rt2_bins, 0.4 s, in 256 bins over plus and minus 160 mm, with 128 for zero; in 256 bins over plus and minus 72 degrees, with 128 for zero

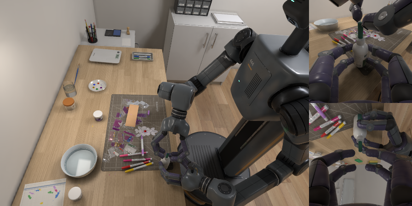R 487 248 141, 19 58 -79, -95 30 -1, 24, tips 22 -22 156, 22 22 156, -22 21 156, -22 -21 156. L 477 228 49, 70 -62 -34, -66 -75 0, 32, tips 22 25 176, 22 -27 175, -22 -27 175, -22 26 175. Camera 624 567 834, -11 -66 -74, -99 6 10

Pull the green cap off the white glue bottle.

0 128 130 114 128 128 128 215 128 128 128 128 128 128 128 128 128 128 128 128 128 128 128 128 128 128 226 128 128 128 128 128 128 128 128 128 128 128 128
